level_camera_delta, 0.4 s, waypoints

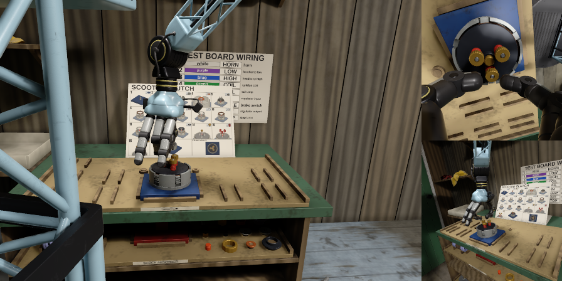R -121 287 838, -2 99 -11, -18 -11 -98, 22, tips 0 -24 159, 30 111 167, 0 21 160, -30 110 168. Camera 405, 1 28 96, 100 -4 0

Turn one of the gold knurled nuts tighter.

R526501514500442500499t500501500i500514490m500500499r500515489
